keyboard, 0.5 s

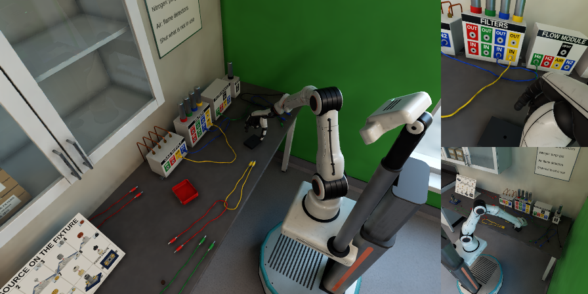R 122 1135 1142, -27 92 -28, -69 2 72, 61, tips 21 10 176, 21 123 178, 9 62 105, -14 57 94, -31 56 84. Base. Camera 2049, -5 73 68, 100 7 0

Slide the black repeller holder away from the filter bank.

> d2 f15 w1 x1
